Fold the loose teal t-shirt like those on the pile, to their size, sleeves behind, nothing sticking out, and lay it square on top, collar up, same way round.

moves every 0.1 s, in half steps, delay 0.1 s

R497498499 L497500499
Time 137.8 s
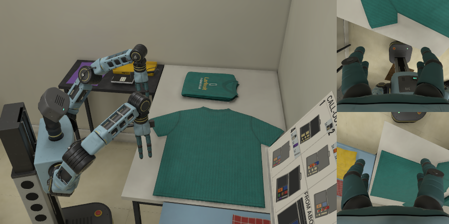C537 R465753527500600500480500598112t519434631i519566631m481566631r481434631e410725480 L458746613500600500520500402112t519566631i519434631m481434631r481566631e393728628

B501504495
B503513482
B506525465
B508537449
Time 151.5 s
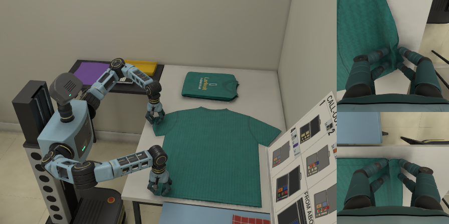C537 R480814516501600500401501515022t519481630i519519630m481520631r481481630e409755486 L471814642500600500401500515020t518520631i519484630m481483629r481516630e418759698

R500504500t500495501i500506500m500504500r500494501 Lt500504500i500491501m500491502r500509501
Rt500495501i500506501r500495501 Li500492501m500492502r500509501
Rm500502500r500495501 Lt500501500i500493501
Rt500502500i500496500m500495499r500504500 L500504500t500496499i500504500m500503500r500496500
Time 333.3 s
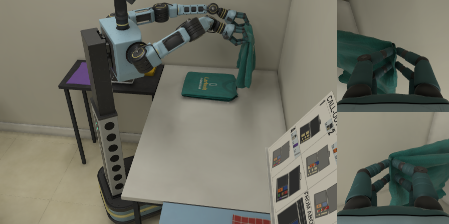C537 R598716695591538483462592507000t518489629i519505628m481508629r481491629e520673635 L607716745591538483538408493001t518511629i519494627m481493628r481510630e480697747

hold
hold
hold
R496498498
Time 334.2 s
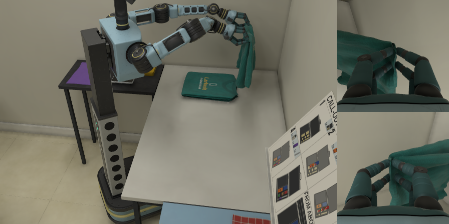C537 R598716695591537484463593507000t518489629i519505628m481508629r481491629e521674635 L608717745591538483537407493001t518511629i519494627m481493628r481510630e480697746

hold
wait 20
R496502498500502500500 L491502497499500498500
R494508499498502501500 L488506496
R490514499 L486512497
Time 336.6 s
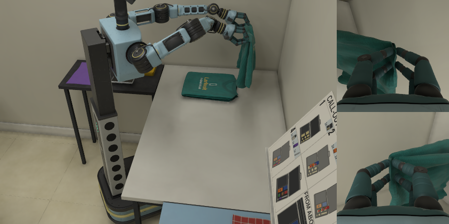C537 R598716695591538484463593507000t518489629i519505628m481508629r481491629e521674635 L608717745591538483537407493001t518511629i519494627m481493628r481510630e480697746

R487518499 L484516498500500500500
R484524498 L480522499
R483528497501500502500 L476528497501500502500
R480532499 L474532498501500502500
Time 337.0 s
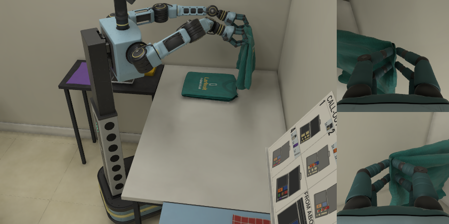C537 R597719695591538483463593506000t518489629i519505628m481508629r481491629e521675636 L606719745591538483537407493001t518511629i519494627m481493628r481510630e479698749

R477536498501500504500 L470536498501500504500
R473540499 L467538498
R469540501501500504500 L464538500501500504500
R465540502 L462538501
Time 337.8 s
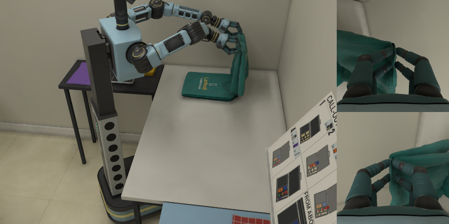C537 R589731696590541483459591507000t518489629i519505628m481508629r481491629e522679636 L598731745590541484540409493001t518511629i519494627m481493628r481510630e472695760

R453530505501500504500 L450532500501500504500
R453530505 L448532498501500504500e494428487
R451530506501500504500 L446532502e500422471
R451530506 L445530508501500504500
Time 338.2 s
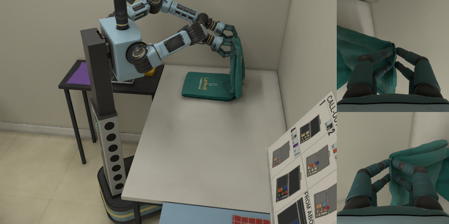C537 R581737697589543483457590507000t518489629i519505628m481508629r481491629e522680638 L591737746589543483542410492001t518511629i519494627m481493628r481510630e469687762

R450530504501500504500 L446530512502498506500
R451530506 L446530509
R452532508501500504500 L450532507502498506500
R454532507501500504500 L451532506
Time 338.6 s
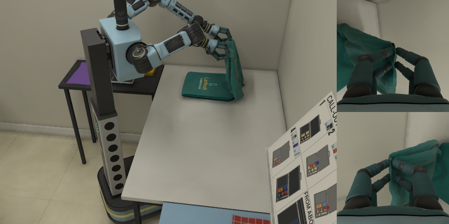C537 R575741698588545483456589508000t518489629i519505628m481508629r481491629e522681639 L584742748588544484544410492001t518511629i519494627m481493628r481510630e468677760

R454534507501500504500 L455532504501500504500
R455534504501500504500 L455534504501500504500
R456534503501500504500 L456534503501500504500
R457534504502500506500e495514518 L456534503502500506500
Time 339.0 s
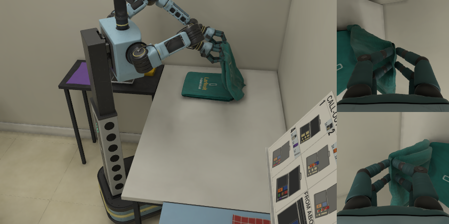C537 R567748700587547484453588508000t518489629i519505628m481508629r481491629e521684642 L575748749587547484546412492001t518511629i519494627m481493628r481510630e465677764

R457534504 L456534503e479520530
R457534504502500506500 L456534503502500506500e479522530
R457536504 L457536504502500506500e480522528
R457536504502500506500 L457536504502500506500
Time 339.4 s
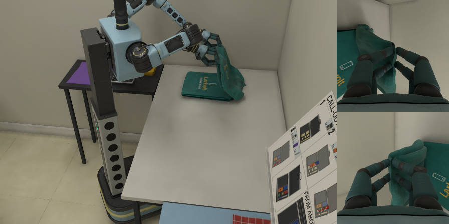C537 R560753701585550484451587509000t518489629i519505628m481509629r481492629e520686644 L569754750586549485549413491001t518511629i519494627m481493628r481510630e462679768

R459536503502500506500 L459536503
R461534502502500506500 L459534503499500506500e484520520
R462532504 L463532503499500506500e483520521
R466530503501500504500 L466530503500500507500e486522519
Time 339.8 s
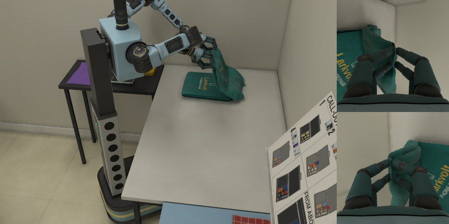C537 R553760702583553484448585509000t518489629i519505628m481509629r481492629e519689647 L562760751584552485551414491001t518511629i519494627m481493628r481510630e459681771

R471526503501500504500i500471479 L471526503
R474524501501500504500 L474522501501500504500
R478518500 L478518500
R483514499 L483514499
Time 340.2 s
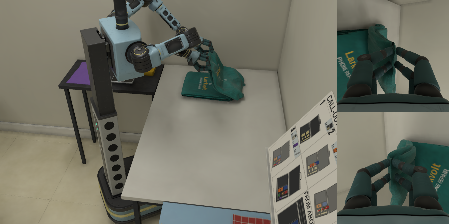C537 R548764703582555484446584509000t518489629i519505628m481509629r481492629e519692649 L557765752583554485554416491001t518511629i519494627m481493628r481510630e456683774

R487510499501500502500 L487510499501500502500
R492506498 L492504498
L494502499501500502500
hold
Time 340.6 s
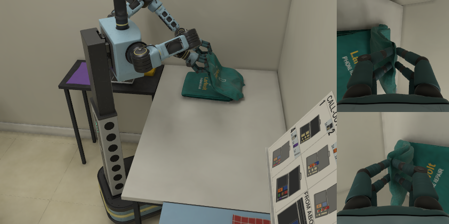C537 R546766703582555484445583510000t518489629i519505628m481509629r481492629e518693650 L555767752582555485554417491001t518511629i519494627m481493628r481510630e455684775

L498498497
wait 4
R498498494 L499496496
hold
hold
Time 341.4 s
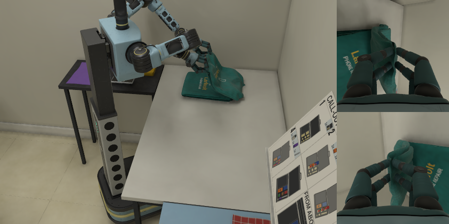C537 R546767703582556485445583510000t518489629i519505628m481509629r481492629e518693650 L555767752582556485555417490001t518511629i519494627m481493628r481510630e455684775

hold
hold
hold
hold
hold
hold
hold
hold
hold
hold
hold
L498498497
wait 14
R496502498 L494502499
R492506498501498502500 L492504498501500502500e494510506
R486512500 L486510500
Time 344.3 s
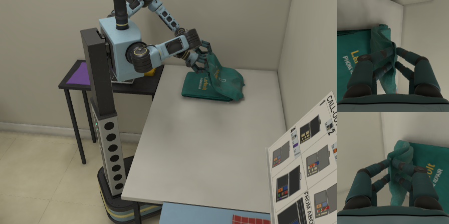C537 R546767703582556485445583510000t518489629i519505628m481509629r481492629e518693650 L555767752582556485555417490001t518511629i519494627m481493628r481510630e455684775

R479514502 L481514501
R475520502501500502500 L475518502499500503500
R469524504501500504500 L469524504501500504500
R466530503 L464528504
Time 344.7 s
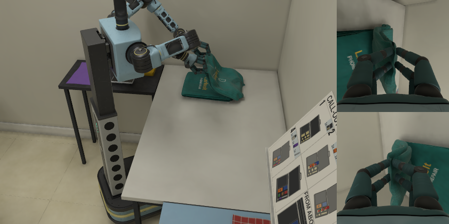C537 R544769703581556485444583510000t518489629i519505628m481509629r481492629e518695651 L552769753581556485556417490001t518511629i519494627m481493628r481510630e454685776

R463532505502500506500 L463530505501500504500
R462532504502500506500 L462532504501500504500
R460534505502500506500 L462532504502500506500
R462532504502500506500e494540506 L463534505502500506500
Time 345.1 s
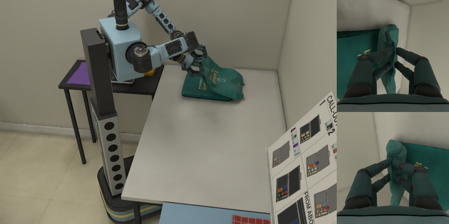C537 R539773704580558486442581510000t518489629i519505628m481509629r481492629e516699653 L548773754580558486557419490001t518511629i519494627m481493628r481510630e451687778

R460534505e493544504 L462534504502500506500
R462534504502500506500e491540508 L462534504502500506500e481528515
R462534504e486532512 L462534504502500506500e480526513
R462534504502500506500 L460534505502500506500
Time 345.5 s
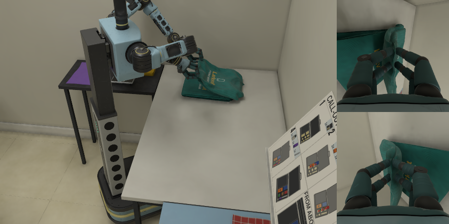C537 R532780705578561486440579511000t518489629i519505628m481509629r481492629e515705654 L541780755578561486560421489001t518511629i519494627m481493628r481510630e448690781

R462534504502500506500 L463532505500500507500
R462534504502500506500e487538506 L462534504
R463534503502500506500e489544502 L463534503502500506500e480528513
R463534503502498506500e488546501 L463534503502500506500e473532510
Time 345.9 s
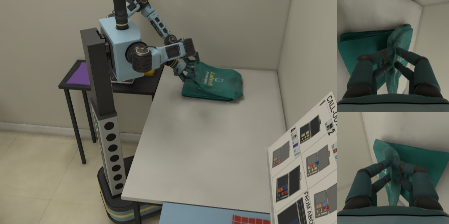C537 R526785707576564486437577512000t518489629i519505628m481509629r481492629e513709656 L535786756576564486563423489001t518511629i519494627m481493628r481510630e445694782

R463534503502498506500e486538504 L463534503502500506500e474530512
R462534504502498506500e482530509 L463534505500500507500e476528511
R462534504503500508500 L463534505500500507500e477528508
R463534503501500509500e483534504 L463532503500500507500e478526507
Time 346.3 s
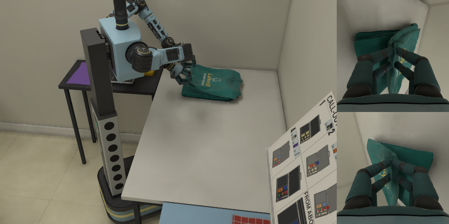C537 R520791707574566487435575512000t518489629i519505628m481509629r481492629e511716657 L529791757574566487565425488001t518511629i519494627m481492628r481510630e441698785

R468532502e484540498 L465530502502500506500e480524506
R469526501502500506500e486536497 L469526501502500506500e483520504
R474522501502500506500 L474522501502500506500e488516503
R478516500 L478516500e489516502
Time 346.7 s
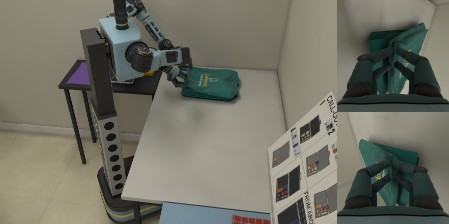C537 R515797708571569487432572512000t518489629i519505628m481509629r481492629e508721657 L524797758571569487568428488001t518511629i519494627m481492628r481510630e437702786

R484512501 L486512500e494508502
R490508499 L490506499e496510501
R494504499501500502500 L494502499501500502500e500502500
R498500497
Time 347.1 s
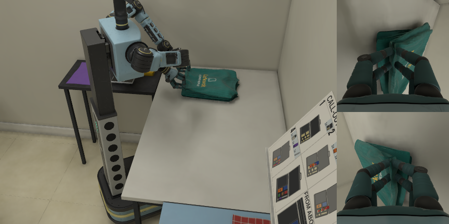C537 R512799709570570487431571512000t518489629i519505628m481509629r481492629e507724657 L521799758570570487569429487001t518511629i519494627m481492628r481510630e436704786

hold
hold
hold
hold
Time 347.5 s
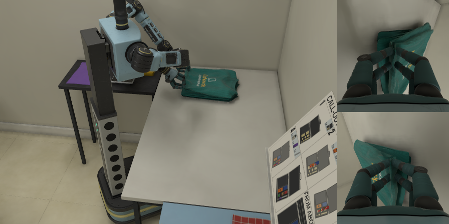C537 R512799709569571487430570513000t518489629i519505628m481509629r481492629e507723657 L521799758569571487570429487001t518511629i519494627m481492628r481510630e436704786

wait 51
R499502498 L499502498500498500500
R499504498 L499504498
R499508498 L498506497e491516501
R498508497 L498508497e491518501
R498508497500498500500 L496508498e491516501
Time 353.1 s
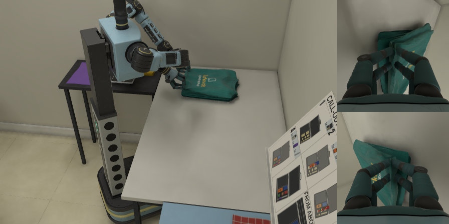C537 R512800709569571487430570513000t518489629i519505628m481509629r481492629e506724657 L521800758570571488570429488001t518511629i519494627m481492628r481510630e436704786

R498508497 L499508498e497514499
Le502508499
R499504498500500500500
R499500498
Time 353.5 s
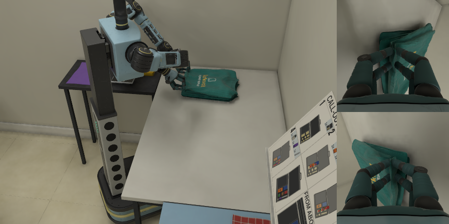C537 R512802709570571488430571512000t518489629i519505628m481509629r481492629e506725657 L521802758570571488570429488001t518511629i519494627m481492628r481510630e435707786

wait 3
R499500496t500520490i500473482m500470481r500529481 L498500497t501479489i500527483m500528481r500468479
Rt500510495i500486492m500483491r500516491 Lt501489495i500514493m500515492r500481490
R498502497t500497501i500505501m500502500r500498500 Lt500502500i500496501m500497500r500500499
Rt500492502i500513503m500510502r500490502 L499500498t500508501i500488503m500489502r500509501
Rt500491502i500515503m500511502r500489502 Lt500508502i500486504m500488503r500510502
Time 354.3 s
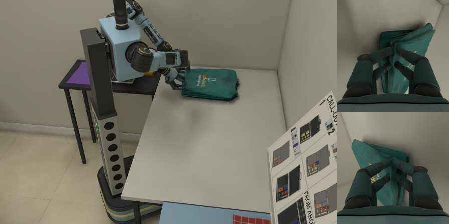C537 R512802709570571487430571512001t518489629i519506628m481509629r481491629e506725657 L521802758570571488570429488002t518511629i519493628m481492629r481510630e435707786

Rm500510502r500489503 Lt500507502i500488503m500489503r500509502
R501498497t500498501i500505501m500504501r500496501 Lt500502501i500495501m500496501r500504501
Rt500497500i500503500m500503500r500496500 Lt500503500i500496500m500497500r500504500
Ri500502500r500498500 Li500498500
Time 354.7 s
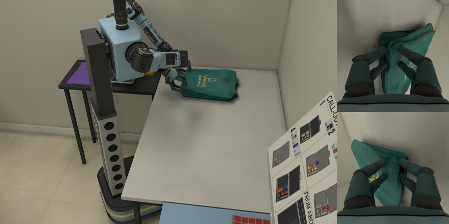C537 R512802709569571487430571512024t518480631i519520631m481520631r481480631e506725657 L521802758570571488570429488024t518520631i519480631m481480632r481519631e435707786

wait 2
Rt500498500i500503500m500503500r500497500 Lt500502500i500497500m500497500r500503500
Rt500498500
Rr500498500
hold
Rt500497500i500503500m500503500r500497500 Lt500503500i500497500m500497500r500503500
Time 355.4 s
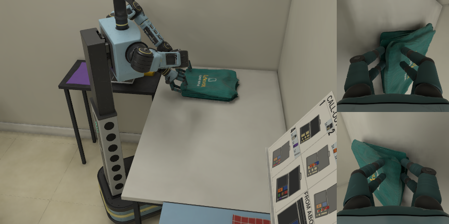C537 R512802709569571487430571512033t518476631i519525631m481524631r481476631e506725657 L521802758570571488570429488033t518524631i519475631m481476631r481525631e435707786

L496498498
R496500498
hold
Rt500498500i500502500m500502500r500498500 Lt500502500i500498500m500498500r500502500
R496498498i500502500m500502500 L496498498m500498500
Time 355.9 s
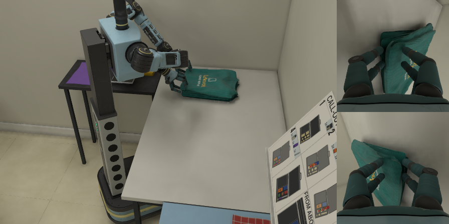C537 R512802709569571487430571512038t518473631i519527631m481527631r481473631e506725657 L521802758570571488570429488037t518527631i519473631m481473631r481527631e434707786

R494498499t500497500i500503500m500503500r500497500 L492498498t500503500i500497500m500497500r500503500
R487498499 L487498499
R483498499 L484498501
R478498500 L479498502
